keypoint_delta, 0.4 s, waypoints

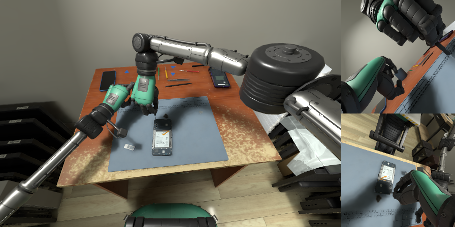R -60 412 332, 13 98 14, -29 17 -94, 0, tips 16 37 124, 21 50 122, 4 48 119, -9 33 67, -19 34 62. L -160 433 430, 24 63 73, -37 76 -53, 10, tips 17 -29 107, 18 -65 108, 7 -44 74, -10 -41 65, -21 -40 59. Base. Head 0 44. Camera 1258, 0 80 60, 100 0 0

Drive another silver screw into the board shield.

R500500502501499498500499498t500507498i500497499m501497499r500499501l500500500 L500500500502497502498503498t500499499i500500500m500500500r500500500l500500500 B500500500 E500500
